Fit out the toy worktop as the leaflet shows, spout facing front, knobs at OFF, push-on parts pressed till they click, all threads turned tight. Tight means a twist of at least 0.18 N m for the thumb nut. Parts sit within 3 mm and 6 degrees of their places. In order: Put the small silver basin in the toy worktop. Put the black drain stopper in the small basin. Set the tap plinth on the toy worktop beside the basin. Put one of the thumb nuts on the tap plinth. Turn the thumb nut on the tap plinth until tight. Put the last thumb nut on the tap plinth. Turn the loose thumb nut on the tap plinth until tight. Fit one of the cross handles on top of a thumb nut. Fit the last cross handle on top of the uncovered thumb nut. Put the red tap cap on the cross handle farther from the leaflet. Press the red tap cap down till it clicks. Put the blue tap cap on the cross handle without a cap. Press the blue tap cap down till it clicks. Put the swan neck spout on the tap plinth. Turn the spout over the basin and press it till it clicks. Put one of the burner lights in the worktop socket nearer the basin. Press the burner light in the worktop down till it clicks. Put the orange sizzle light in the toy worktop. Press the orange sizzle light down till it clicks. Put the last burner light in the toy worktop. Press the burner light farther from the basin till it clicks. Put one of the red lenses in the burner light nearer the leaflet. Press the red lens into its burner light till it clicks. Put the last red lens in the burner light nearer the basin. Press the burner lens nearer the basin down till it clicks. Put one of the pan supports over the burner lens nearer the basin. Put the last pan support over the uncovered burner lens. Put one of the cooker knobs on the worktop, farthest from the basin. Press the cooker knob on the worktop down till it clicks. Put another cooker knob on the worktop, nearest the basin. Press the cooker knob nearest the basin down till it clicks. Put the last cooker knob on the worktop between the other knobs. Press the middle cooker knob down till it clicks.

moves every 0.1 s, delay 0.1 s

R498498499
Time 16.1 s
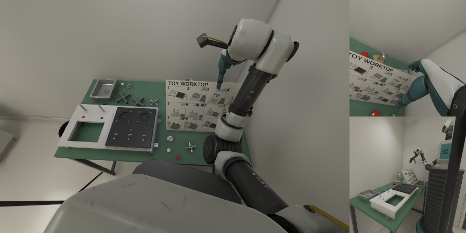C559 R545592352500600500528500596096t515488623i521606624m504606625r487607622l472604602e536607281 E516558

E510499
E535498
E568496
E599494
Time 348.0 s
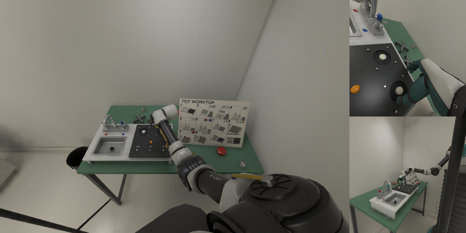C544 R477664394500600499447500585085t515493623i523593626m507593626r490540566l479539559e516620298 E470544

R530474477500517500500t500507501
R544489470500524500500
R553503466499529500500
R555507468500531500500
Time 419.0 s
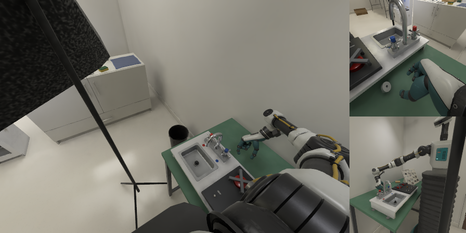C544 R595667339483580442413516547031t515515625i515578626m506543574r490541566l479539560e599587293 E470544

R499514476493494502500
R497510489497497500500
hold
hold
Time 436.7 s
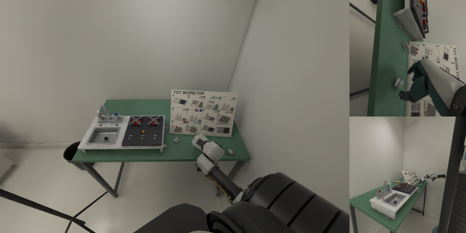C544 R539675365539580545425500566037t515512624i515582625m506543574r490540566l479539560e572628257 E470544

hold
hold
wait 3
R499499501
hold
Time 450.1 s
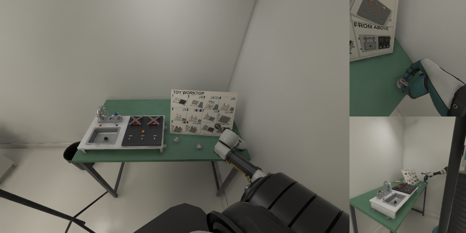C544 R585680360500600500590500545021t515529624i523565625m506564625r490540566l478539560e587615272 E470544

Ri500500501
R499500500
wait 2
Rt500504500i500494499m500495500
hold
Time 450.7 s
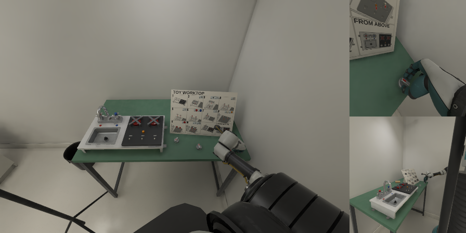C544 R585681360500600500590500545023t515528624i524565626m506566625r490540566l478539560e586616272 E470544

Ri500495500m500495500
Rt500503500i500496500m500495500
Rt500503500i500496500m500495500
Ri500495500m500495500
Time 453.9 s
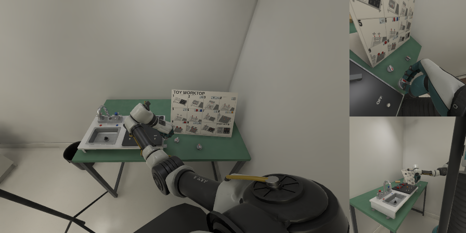C544 R481654370501600500600499505008t515534624i524557625m506557625r490542556l478542551e490607298 E470544

R469501502
R485504499500502500500
hold
hold
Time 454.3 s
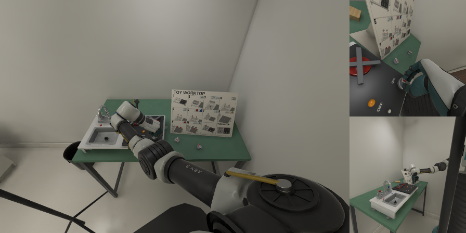C544 R470654371500600500600500500008t515534624i524557625m506557625r490542556l478542551e485598302 E470544

hold
R500498499
hold
R500501499500501500500
R501506499500505501500
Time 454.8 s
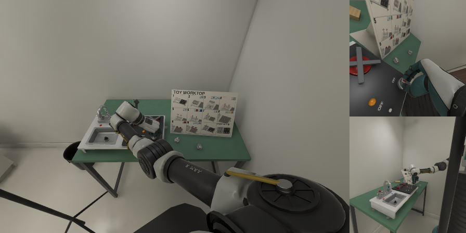C544 R470654371500600500600500500008t515534624i524557625m506557625r490542556l478542551e485598302 E470544

R502508499500506501500
R502506499
R501504498
R500503498
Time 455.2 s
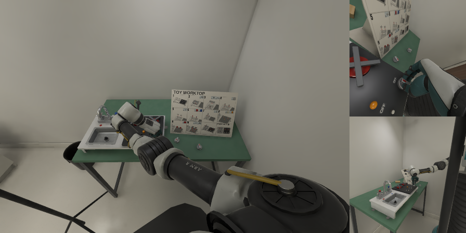C544 R471657371499600500600501495008t515534624i524557625m506557625r490542556l478542551e485596304 E470544

R500504498
R500505498499500500500
R500506498
hold
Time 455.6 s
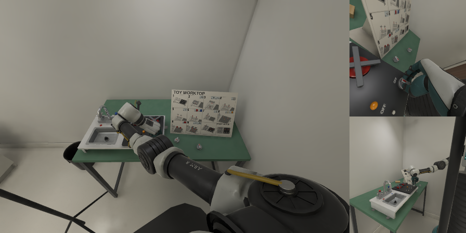C544 R470658371499600500600501495008t515534624i524556625m506556624r490542556l478542551e485594305 E470544

hold
hold
R500502497t501506498i499497499m500498499
R500499497t500501500i500499500m500499500
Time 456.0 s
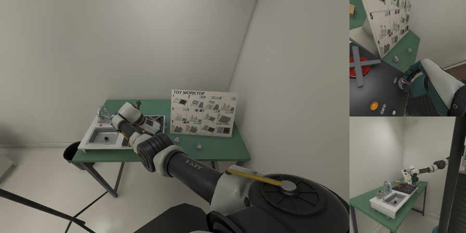C544 R470658372499600500600501495008t515533624i524556625m506556624r490542556l478542551e485594305 E470544

R500498497t500498500i500502500m500502500
R500497498t500496500i500505500m500504500
R500491497t500490500i501514500m500513500r500499502l500499501
R502485497t500489500i500513500m500513500r500497503l501498505
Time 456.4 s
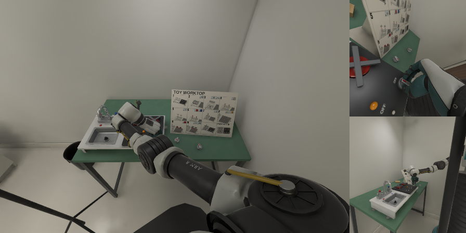C544 R471657371499600499600501495018t515529624i524562625m506561624r490542556l478542551e485596304 E470544

R512486495501500499500t500494500m500509500r500499506l500499504
R522493494m500504501l501498504
R520499494r500500503l501499504
R510501497r500500502l501499504
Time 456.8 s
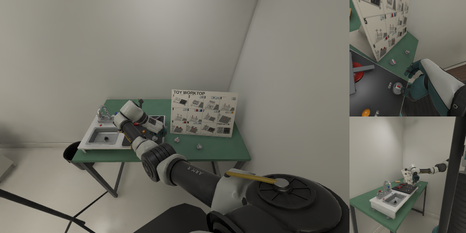C544 R477654369500600500600500495034t515522624i524571625m506571625r490540562l479539556e489604300 E470544

R501503498r500500502
R499505499r500500502
R499506499r500500502l500500501
R499508499r500500502
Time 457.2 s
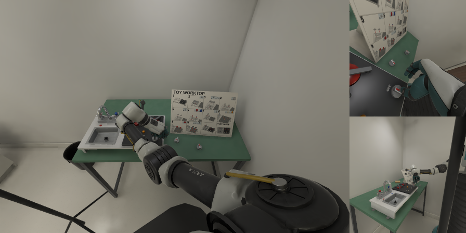C544 R477656369500600500600500495034t515523624i524571625m506571625r490540565l479539559e489604300 E470544

R500512499
R500517498t501500501
R500518497
Rt503498502
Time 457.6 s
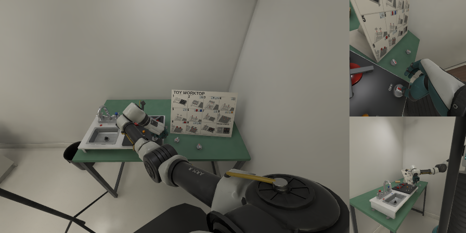C544 R476657371498600502600502495031t513525623i524571625m506571625r490540566l479539559e489603302 E470544

hold
Rt504496502
hold
R503512497t505495502
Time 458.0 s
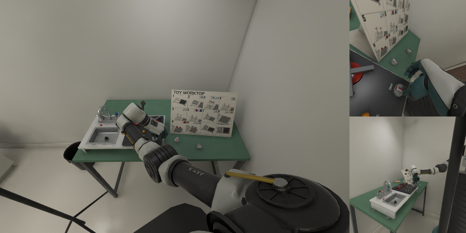C544 R476657371498600502600503495031t513526623i524571625m506571625r490540566l479539559e489603302 E470544

R503505497t505494502
R503498497t505494502
R501493498t505495502
R505489501500495498500
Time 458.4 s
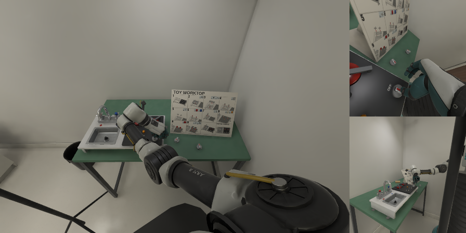C544 R477657369499600500600501495036t517520625i524571625m506571625r490540566l479539559e489604300 E470544

R513486503500485499500t500501500
R524489504500474499500t497503499
R531495504500467499500
R533501503501463499500
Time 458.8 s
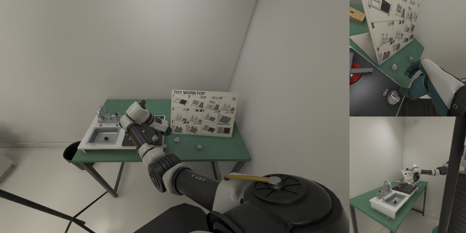C544 R485653371500600499597500524035t516522625i524571625m506571625r490540566l479539559e495614294 E470544

R532504502501461500500t499501499
R530504501500461500500
R529503500500461499500
R528503500500461499500
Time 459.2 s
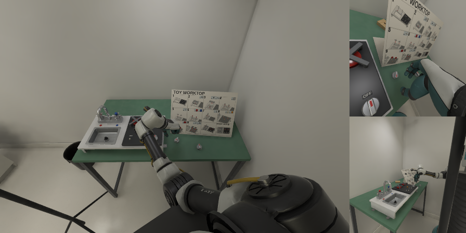C544 R497655373500600499573501569034t515523624i524571625m506571625r490540566l479539559e508626283 E470544

R527504499501461500500
R527503499501461500500
R527503499500461500500
R527503499500462500500
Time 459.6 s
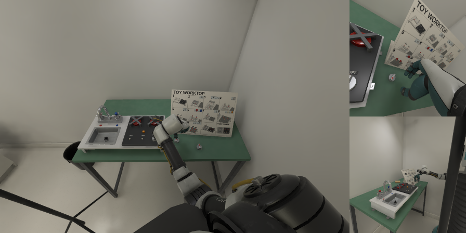C544 R507657373500600500528500596034t515523624i524571625m506571625r490540566l479539559e527633278 E470544

R526503499500462500500
R526503498500461500500
R526503498500461500500
R525503498500461500500
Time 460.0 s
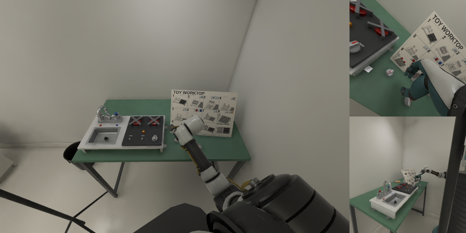C544 R518659373501600500477500597034t515523624i524571625m506571625r490540566l479539559e555630278 E470544

R525503499500462501500
R524503499500462501500
R524504499499462500500
R523505499499462500500
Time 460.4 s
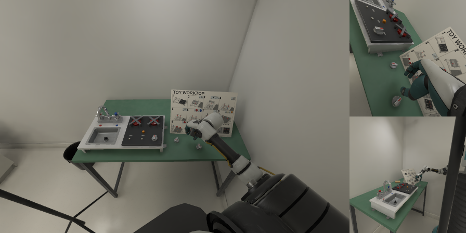C544 R527661372501600500432500573034t515523624i524571625m506571625r490540566l479539559e579617284 E470544

R522505499499462500500
R520505499500462501500
R517504498500461501500
R514506497500461501500
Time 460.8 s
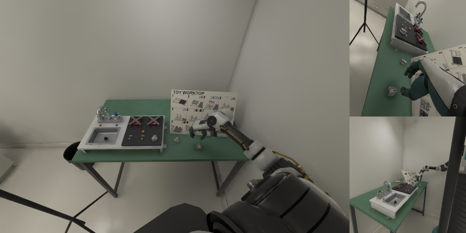C544 R535663372500600500405500530034t515523624i524571625m506571625r490540566l479539559e585607292 E470544

R510508495500461500500
R506511494500466500500
R503514494500475500500
R501513495500485500500
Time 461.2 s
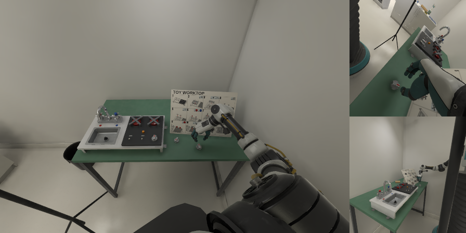C544 R538668370500600500401500486034t515523624i524571625m506571625r490540566l479539559e576609299 E470544

R500508497
hold
hold
hold
hold
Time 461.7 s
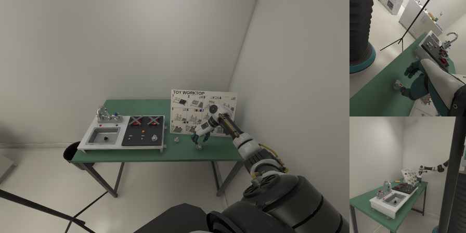C544 R538670369500600500402500481034t515523624i524571625m506571625r490540566l479539559e574610300 E470544

hold
R500498498
hold
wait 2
R499510499t500504500i500496500m500495500
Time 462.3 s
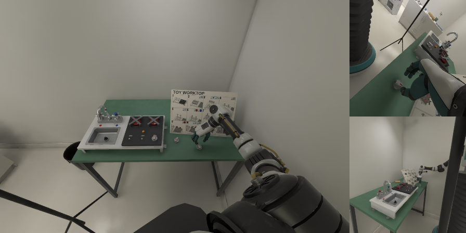C544 R538670369500600500402500481034t515523624i524571625m506571625r490540566l479539559e574610300 E470544

R498522499500501499500
R498526499t500504500m500495500
R499520500500501500500t500501500i500501500m500499499
R500513499t500505499i500499500m500497499r500500499l500500499
